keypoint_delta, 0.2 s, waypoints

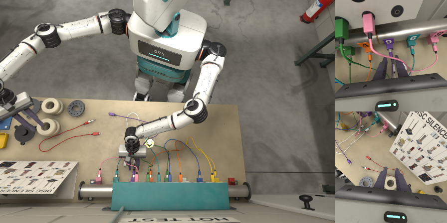R -517 952 234, 24 90 -36, -82 -1 -57, 30. L -77 1120 62, 0 87 -48, -100 0 0, 29. Base. Camera 1214, 9 94 32, 100 -9 0

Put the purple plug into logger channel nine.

R501499500498501499497501500 L500470570500500500500500500 B500500500
